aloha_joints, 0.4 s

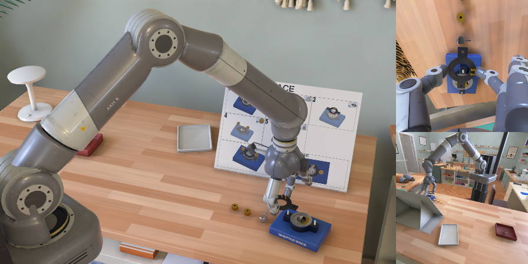R joints 17 47 -6 88 -5 54 -51, 635 -175 96, 1 0 -100, 99 16 1, 52, tips 0 -39 175, 30 102 174, 0 36 178, -30 109 170. Torso joints 906. Base. Camera -292 -786 1013, 60 59 -54, 69 -73 -3
[0.303, 0.812, -0.103, 1.540, -0.089, 0.939, -0.894, 0.34, 0.000, -0.039, 0.175, 0.030, 0.102, 0.174, 0.000, 0.036, 0.178, -0.030, 0.109, 0.170, 0.906, 0.000, 0.000, 0.000]

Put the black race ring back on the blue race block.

[0.393, 0.902, -0.095, 1.397, -0.103, 0.998, -0.985, 0.24, 0.000, -0.026, 0.173, 0.030, 0.108, 0.169, 0.000, 0.018, 0.173, -0.030, 0.109, 0.170, 0.907, 0.000, 0.000, 0.000]
